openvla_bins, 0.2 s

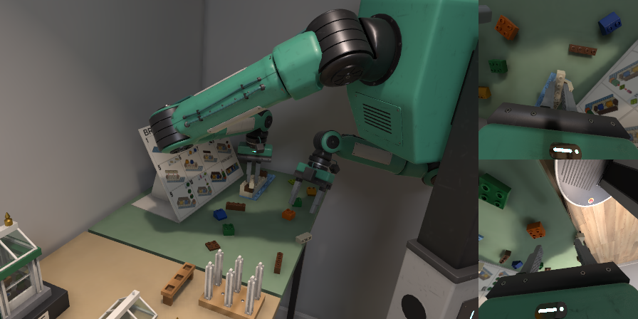R 194 139 1118, -37 93 1, 74 30 -60, 66. L 45 64 1234, -7 92 38, -99 -10 7, 15. Base. Camera 608, 7 -92 -38

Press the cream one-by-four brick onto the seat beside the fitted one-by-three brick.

124 133 115 124 51 102 152 128 113 166 126 161 141 18 128 128 128
